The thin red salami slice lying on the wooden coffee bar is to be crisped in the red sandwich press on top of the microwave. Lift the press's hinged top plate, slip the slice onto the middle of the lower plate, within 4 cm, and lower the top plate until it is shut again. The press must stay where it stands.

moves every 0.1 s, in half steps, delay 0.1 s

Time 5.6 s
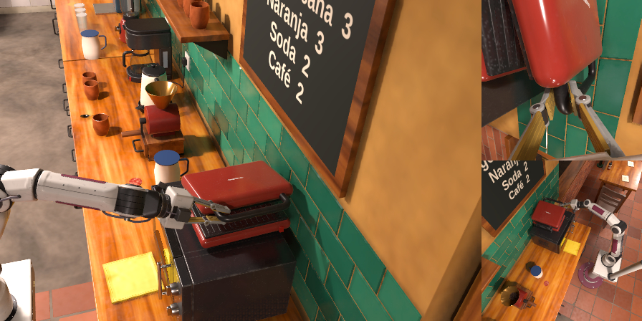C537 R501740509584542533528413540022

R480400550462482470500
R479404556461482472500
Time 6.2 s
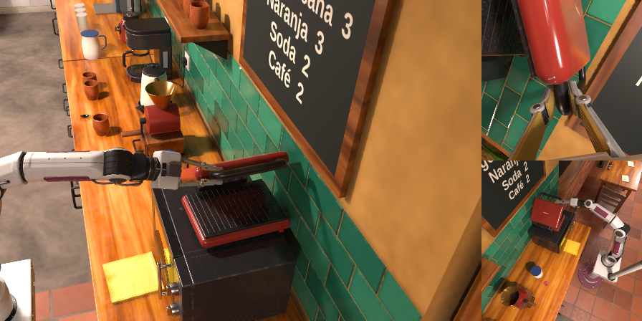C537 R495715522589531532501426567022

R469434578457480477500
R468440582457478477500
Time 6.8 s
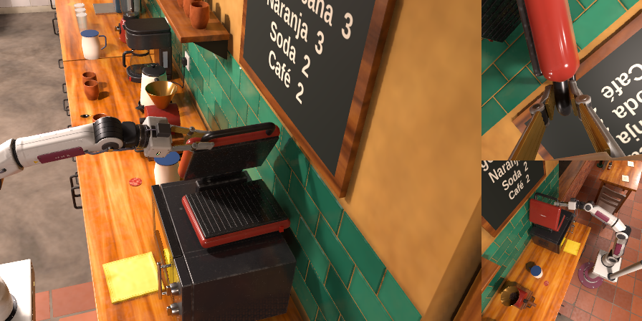C537 R487700543589525537477455586023

R462472591458478481500
R462480593457478483500
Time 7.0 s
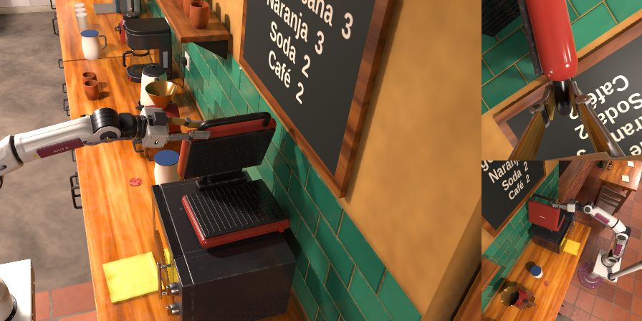C537 R483697551589525539470466589023

R462486593455478482500
R464492593455478484500
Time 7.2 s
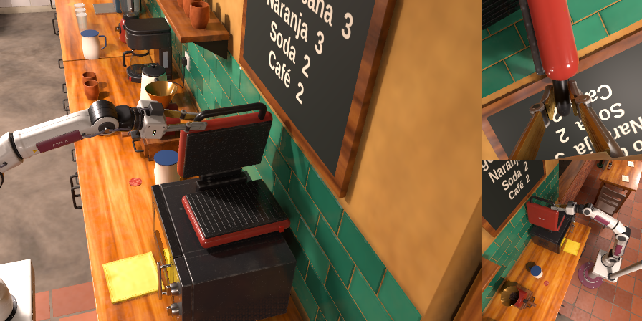C537 R480695559588525541463478590023

R464498591457478485500
R467504584458478488500
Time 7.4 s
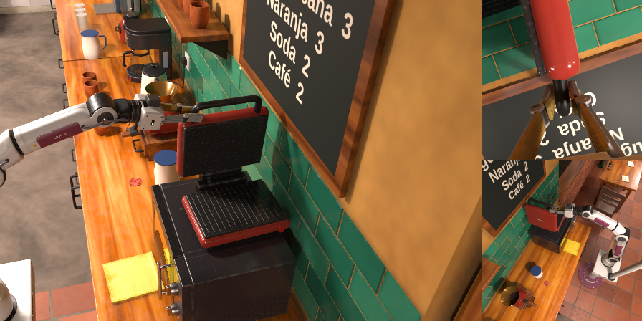C537 R477695567586526543457491590023

R470508574462480489500
R475508559467484491500
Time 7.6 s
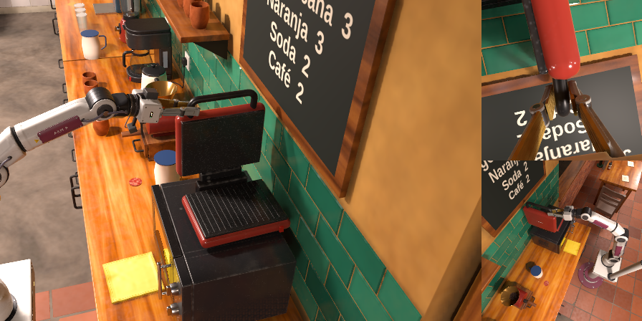C537 R474695574585527545452502588023

R481508544475488493526
R489506526482492496500
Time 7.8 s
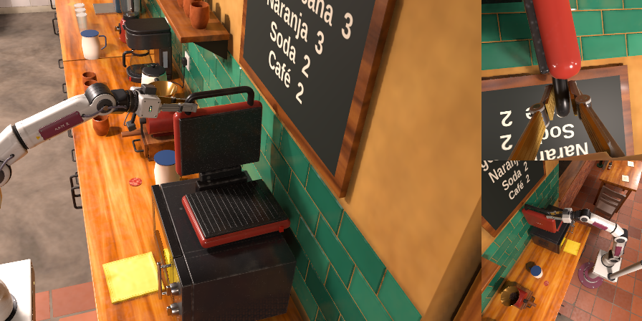C537 R472696580584529547449511585023

hold
hold
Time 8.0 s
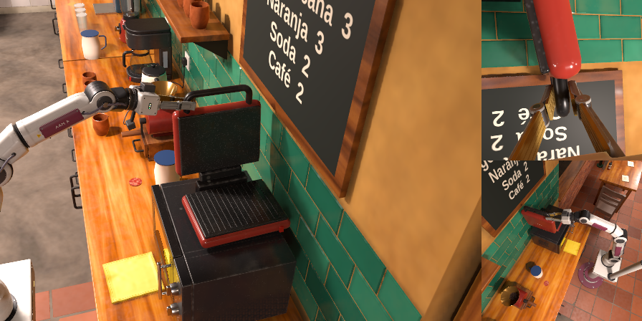C537 R471696582583530547447514584022

hold
hold
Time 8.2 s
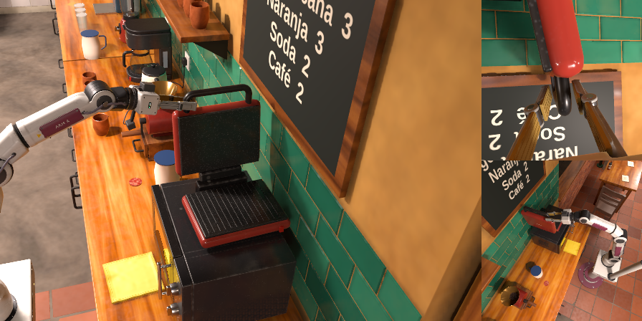C537 R471696582583530547447516583047

hold
hold
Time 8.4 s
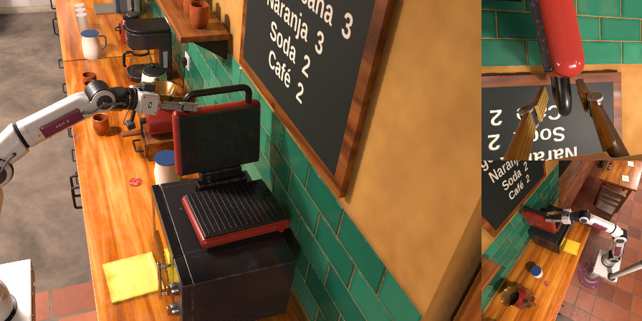C537 R471696582583531547447516583049

R481490489
R458480481498498499500
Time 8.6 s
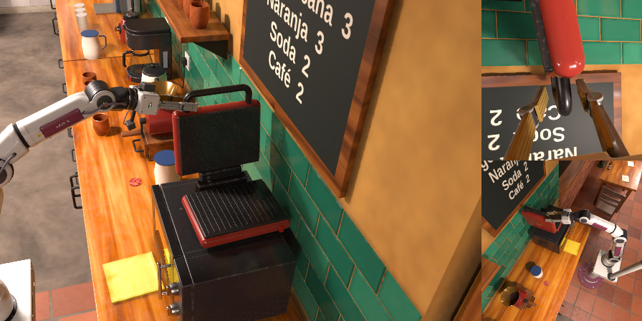C537 R471696582583531547447516583049

R429466473491496495500
R413466476482492490500
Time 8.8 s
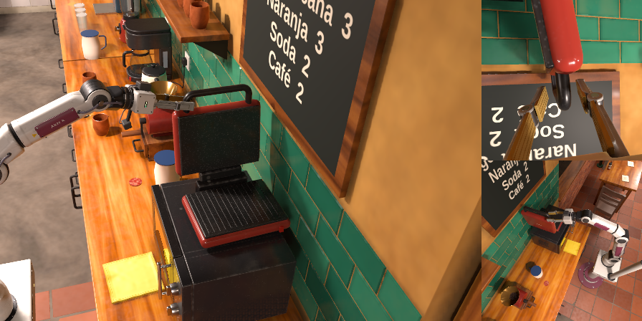C537 R467694580583531547446517583049

R407478487472488484500
R410494503464484481500
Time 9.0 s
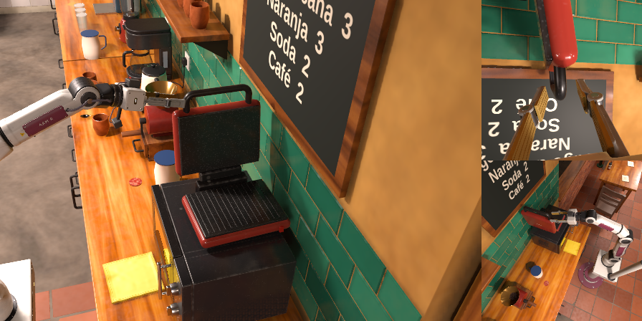C537 R459691578583530548445523580049

R423516522460482480500
R432528532460480480525
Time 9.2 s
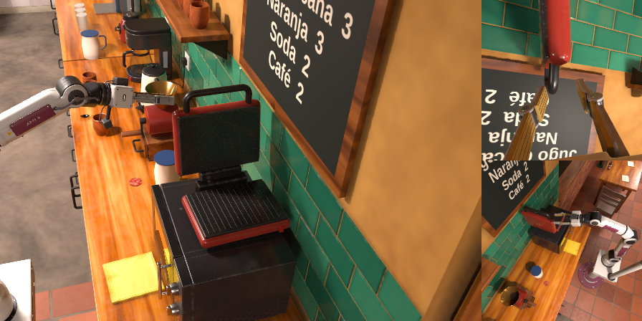C537 R452691578582530548443535574049

R440540539460480480500
R446546541460482480500
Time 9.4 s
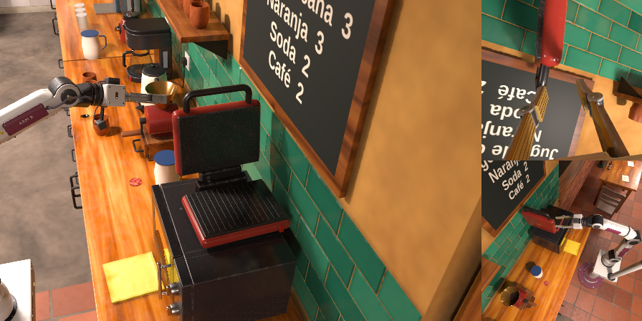C537 R446694581581531549442547566049

R450552546460482480500
R456558548460482482500
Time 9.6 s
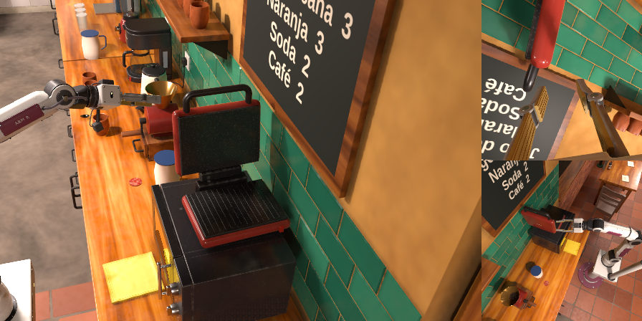C537 R441698584581531550442558557052

R459562551460480482500
R461568552460480482500
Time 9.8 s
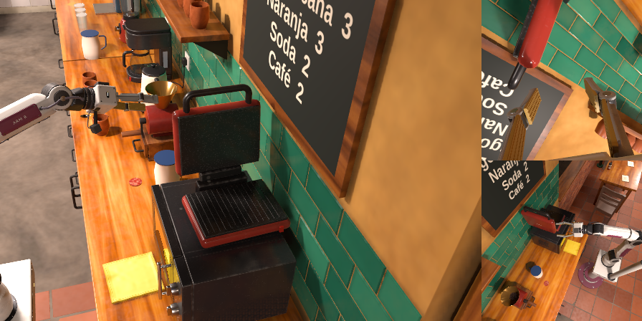C537 R437702588580532550443568547074

R463570553460478480500
R465572553460478480500
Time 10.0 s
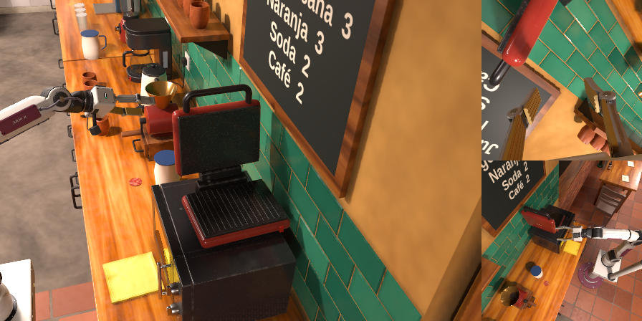C537 R434708593579534551445576535074

R467574554460478480500
R466576556462480481500
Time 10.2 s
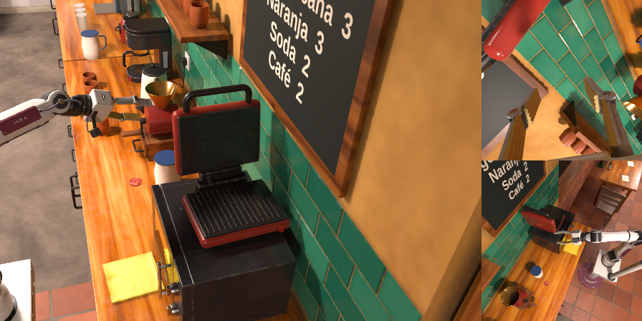C537 R431714597578535552448583522074

R467580558462478481500
R467582558462478481500
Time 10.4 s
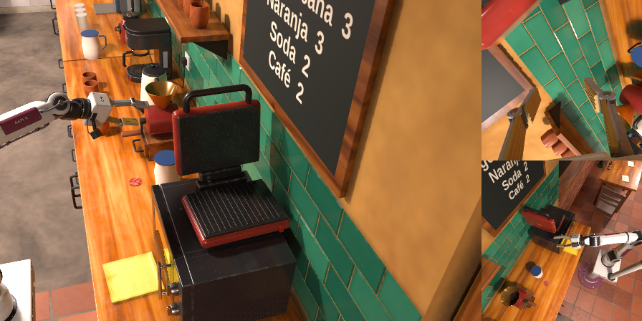C537 R428721602577536552453588509074

R470584557462478481500
R470584557463478479500
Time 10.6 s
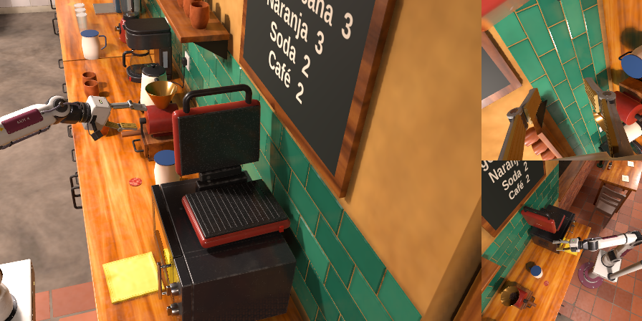C537 R426728607576537553458591496074

R470586557463476479500
R470588557462476481500
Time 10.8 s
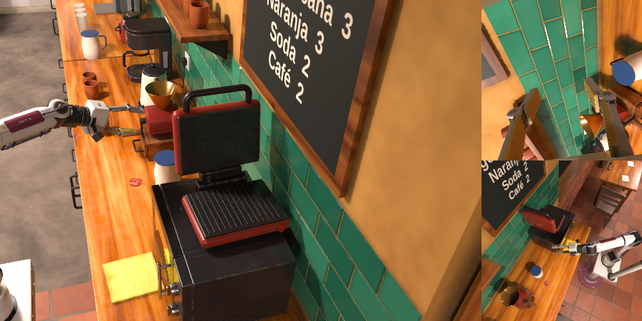C537 R423735612575538554465592484074

R472590556462476481500
R472592556462476481500
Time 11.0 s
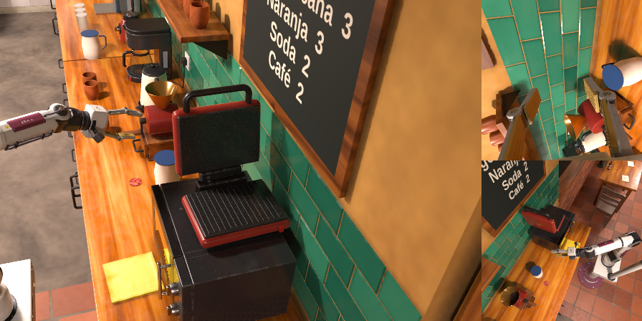C537 R420742616574540555472592471074

R473592554463476479500
R473592554465476479500
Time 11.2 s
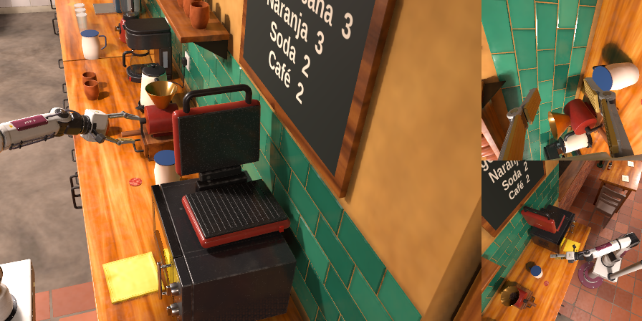C537 R418750621572541555480589459074

R475594553465476479500
R477594554465474479500
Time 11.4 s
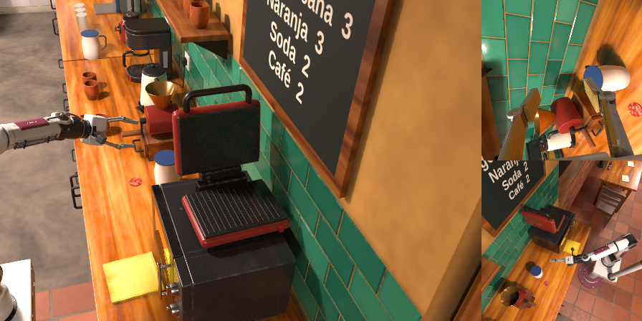C537 R416758626571543556489585449074

R478594552465474479500
R478594552465474479500
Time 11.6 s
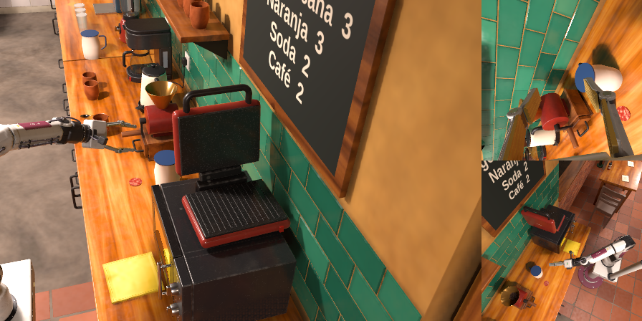C537 R414766630570544556498580440074

R477594549465476479500
R477594549465474479500
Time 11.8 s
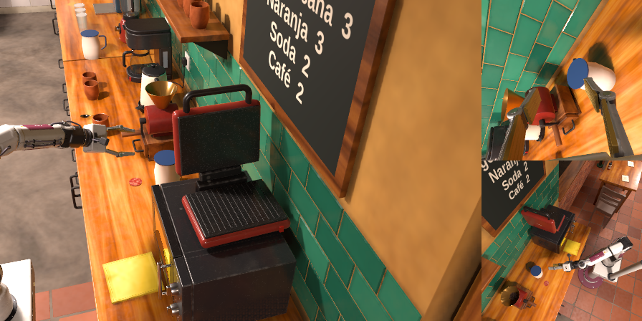C537 R412774635568546557508573432074

R479594548465474478500
R479596548465472478500
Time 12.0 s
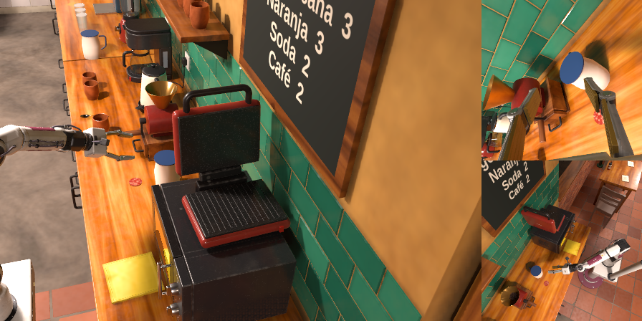C537 R410782639567547557518564426074

R482598547465474478500
R482598547467474478500
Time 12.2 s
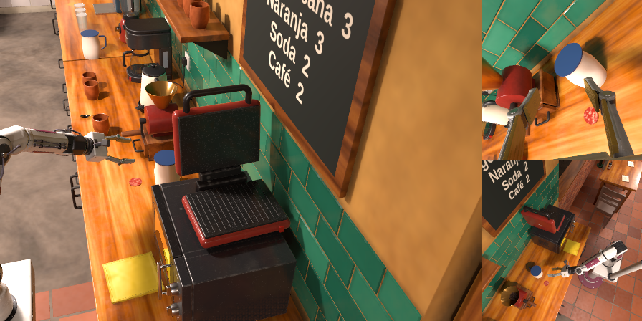C537 R408791643566548557528555421074

R482598547467472478500
R484598545468472476500
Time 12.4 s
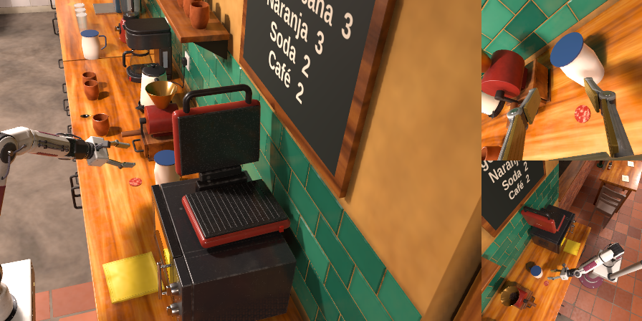C537 R407799647565550557537545419074

R487600544468472476500
R489604545470472477500
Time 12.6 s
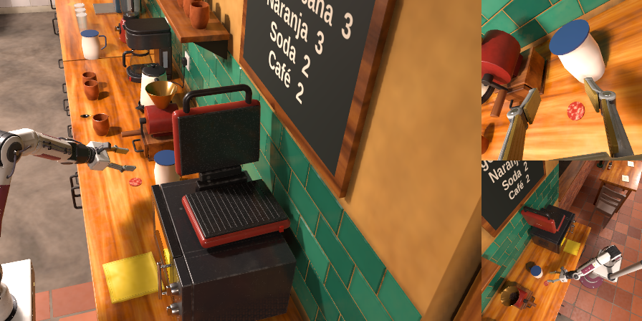C537 R405807651564551558547534418074

R491606544472472478500
R495604540474472478500
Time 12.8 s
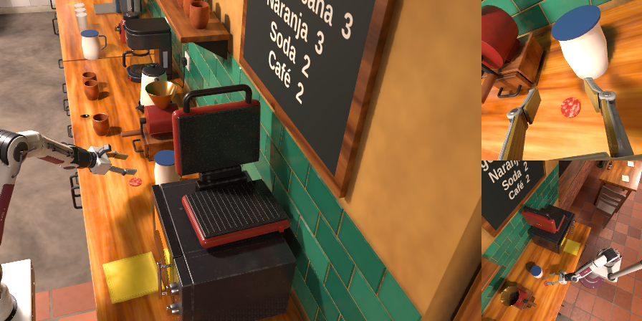C537 R404816655563552558556523420074

R500596536477476480500
R505588529481480483500
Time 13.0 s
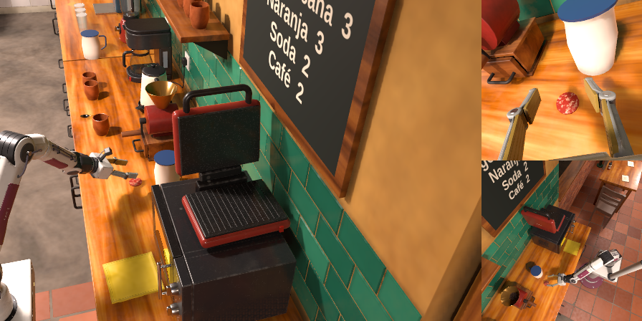C537 R404825658561552559563513423074

R507572523486486487500
R509556516488488492500
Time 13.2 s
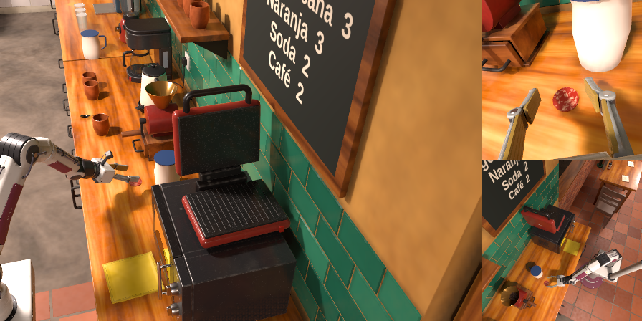C537 R404833661561552560568505427074

R506532508
R505516504
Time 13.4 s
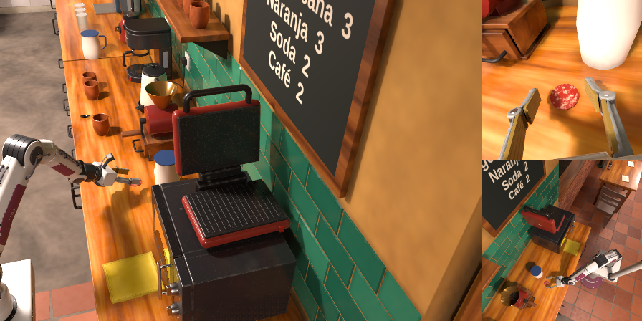C537 R405838662560553560570501429074

hold
hold
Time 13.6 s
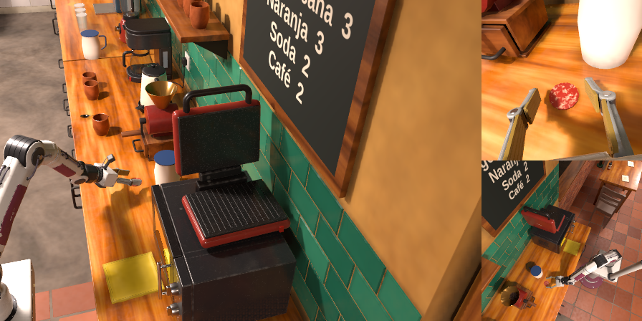C537 R405839662560553560571500429074

hold
R500500500501500498492
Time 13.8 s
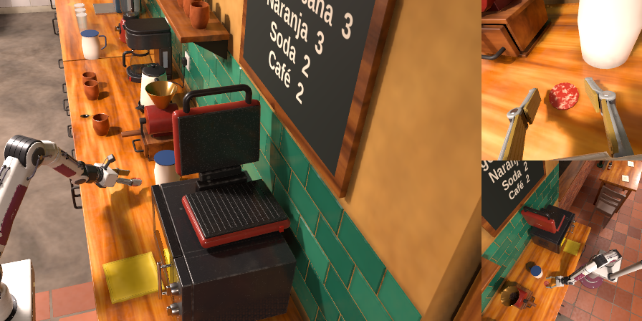C537 R405839662560553560571500429074

R501502503501502498500
R501506503501504498500
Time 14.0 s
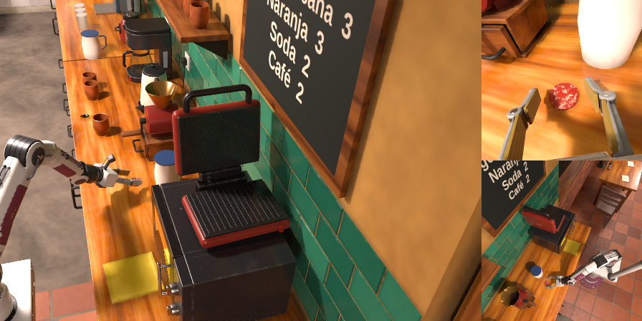C537 R405839662560553560571500429074

R505508504
R505510504
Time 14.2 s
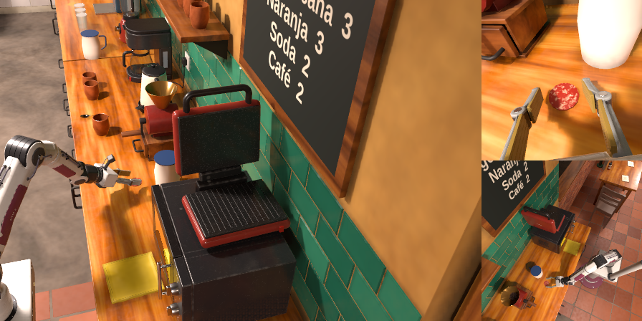C537 R406839663561553559570500428066

R507510504
R504510506
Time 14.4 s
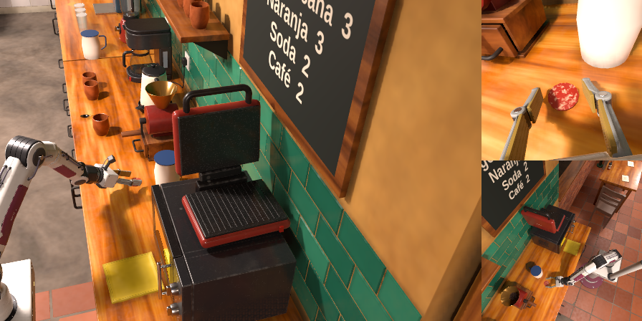C537 R406840663561552559570500428066

R503510503
R501512503
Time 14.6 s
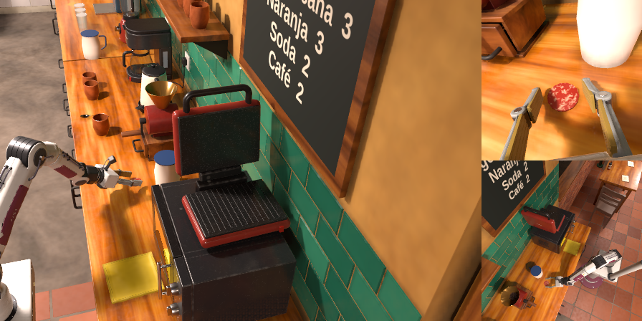C537 R406841663561552559570500428066

R500514500
R500516500
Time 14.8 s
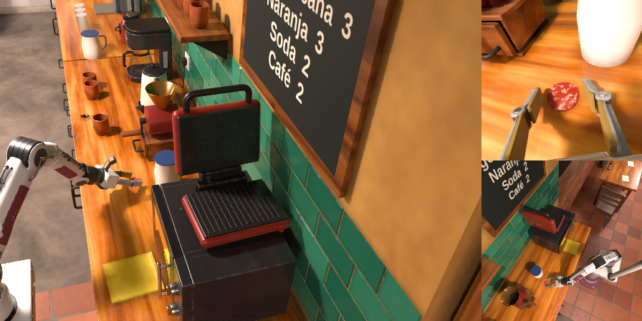C537 R407842664561552559570500428066

R500514500
R500514500
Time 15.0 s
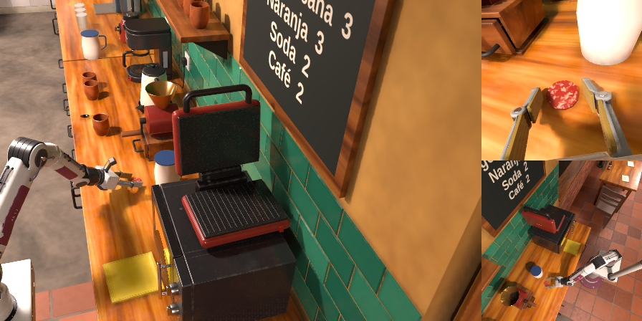C537 R407843664561552559570500428066

R500500500
hold
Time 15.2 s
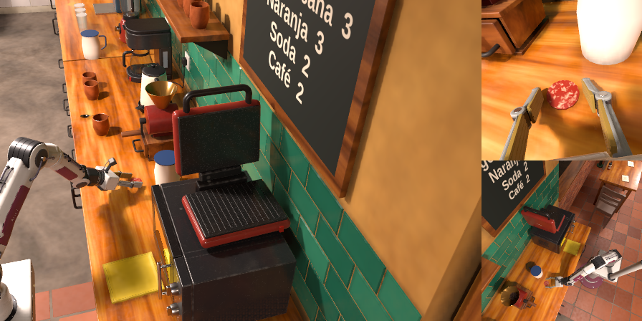C537 R406843664561552560570500428066

hold
hold
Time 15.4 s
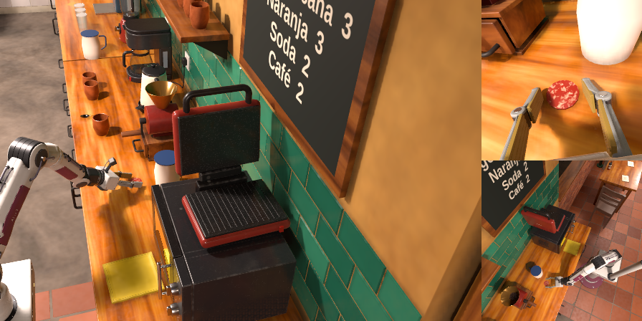C537 R407843664561552559570500428066

hold
hold
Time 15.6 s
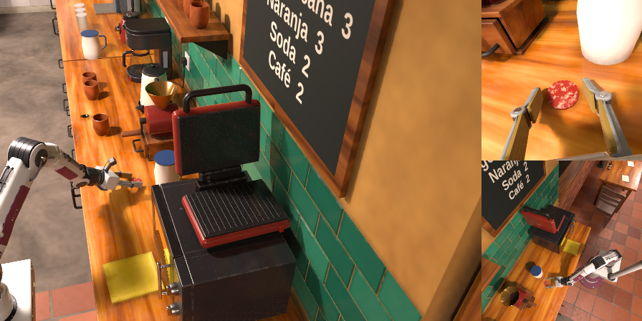C537 R407843664561552559570500428066

R500500500500500500483
hold
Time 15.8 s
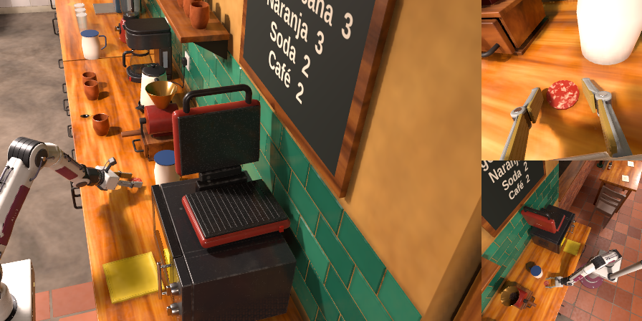C537 R407843664561552559570500428066

hold
hold
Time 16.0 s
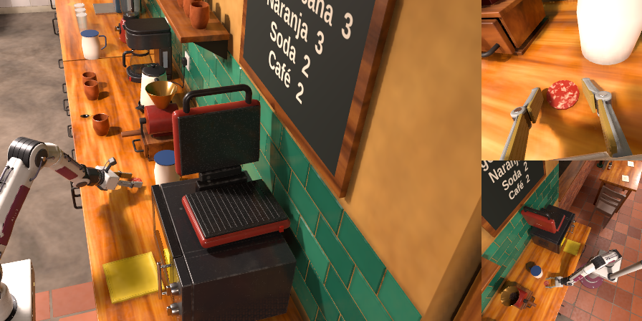C537 R407843664561552559570500428066

hold
hold
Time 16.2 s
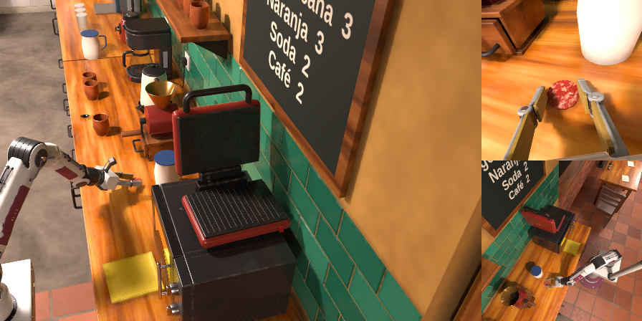C537 R406843664561552559570500428051

hold
hold
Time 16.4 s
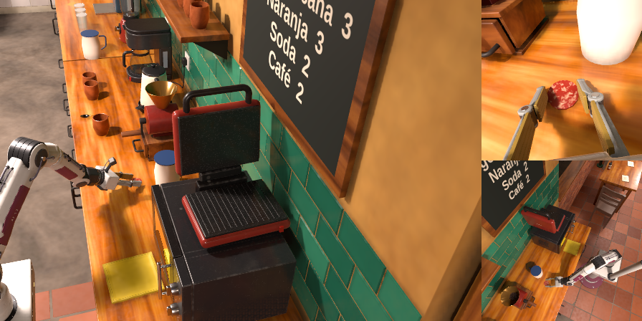C537 R406843664561552559570500428050

R500498500
R500492500
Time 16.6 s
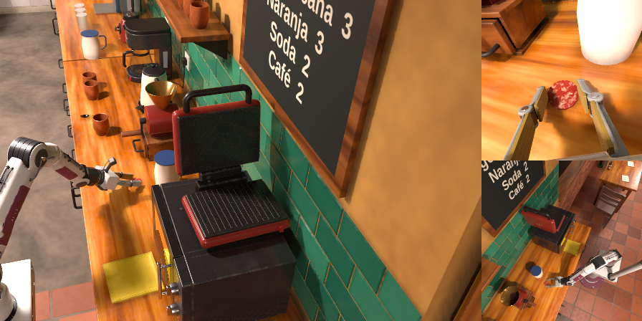C537 R406843664561552559570500428049

R498482499
R499466497
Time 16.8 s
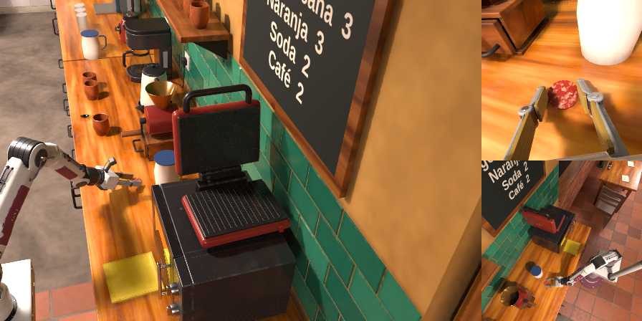C537 R406842664561552559570500428049

R495456496
R496454494
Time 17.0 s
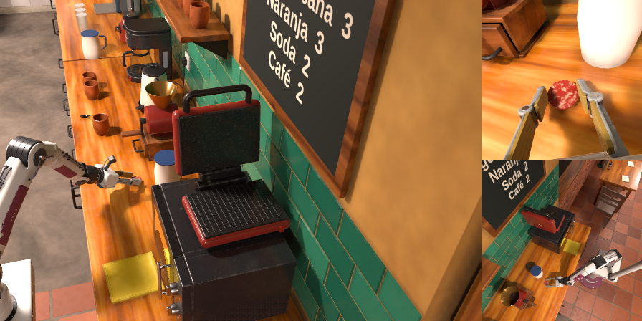C537 R406840663561552559570500428049

R495460496
R497476497
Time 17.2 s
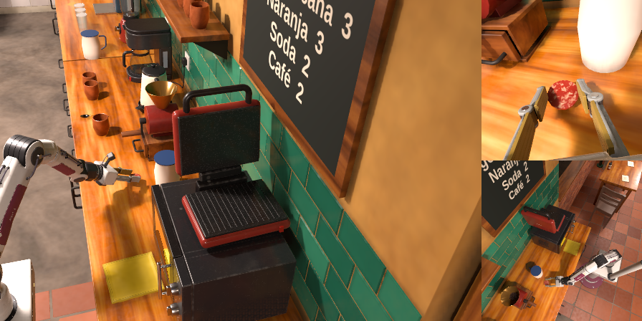C537 R406836663561552559570500428049

hold
hold
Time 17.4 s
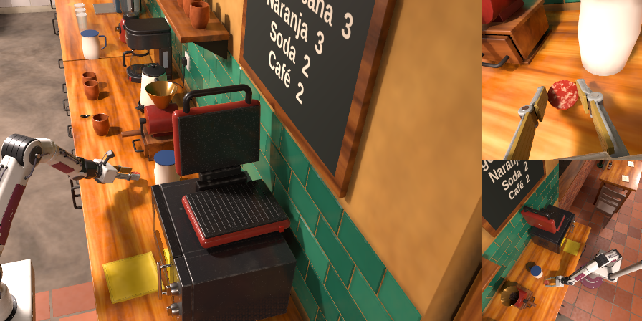C537 R406833663561552559570500428049

hold
R498478493
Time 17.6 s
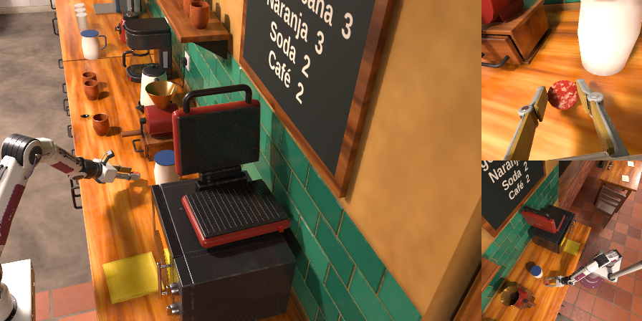C537 R405833663561552559570500428049

R495456484
R497424467502498501500
